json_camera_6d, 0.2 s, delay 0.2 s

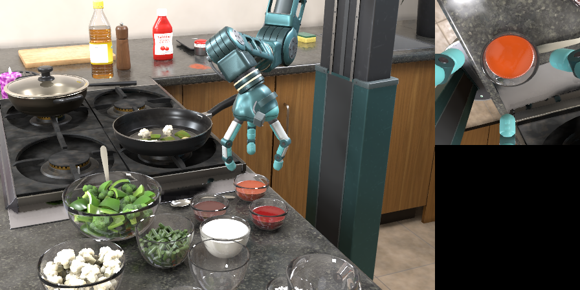R 76 28 1267, -1 93 37, -88 -18 44, 92, tips 0 -55 152, 47 27 152, -47 27 152. Base. Camera 582, 1 -93 -37
{"arm": {"position": [0.076, 0.028, 1.267], "rotation": [-0.476, 0.323, -0.818, -0.880, -0.184, 0.439], "gripper": 0.092, "thumb": [0.000, -0.055, 0.152], "index": [0.047, 0.027, 0.152], "middle": [-0.047, 0.027, 0.152]}, "base": [0.000, 0.000, 0.000]}

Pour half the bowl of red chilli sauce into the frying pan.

{"arm": {"position": [0.073, 0.055, 1.277], "rotation": [-0.476, 0.324, -0.818, -0.880, -0.183, 0.439], "gripper": 0.093, "thumb": [0.000, -0.055, 0.152], "index": [0.047, 0.027, 0.152], "middle": [-0.047, 0.027, 0.152]}, "base": [0.000, 0.000, 0.000]}
